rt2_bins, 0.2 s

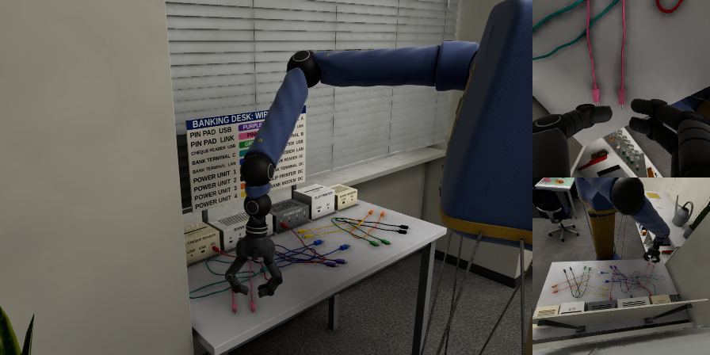R 637 165 54, 1 13 -99, -87 -48 -7, 25, tips 0 -25 159, 15 23 160, -15 23 160. Camera 117 1081 721, 44 -85 -29, -89 -45 -2

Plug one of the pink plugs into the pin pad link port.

0 126 129 127 128 128 133 213 128 128 128 128 128 128 128 128 128
